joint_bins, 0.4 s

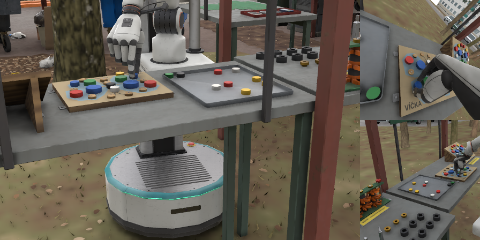R joints 31 -1 123 3 24 -18, 537 -242 43, 0 1 -100, 90 -43 0, 13, tips 22 42 176, 22 89 178, 9 64 89, -14 61 79, -31 59 72. Torso joints 397. Camera 2175 -516 483, -90 24 -35, 26 97 -1

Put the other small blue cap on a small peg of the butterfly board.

128 127 127 126 130 128 34 128 124 128 128 133 128 128 128 128 128 128 128 128 128 128 128
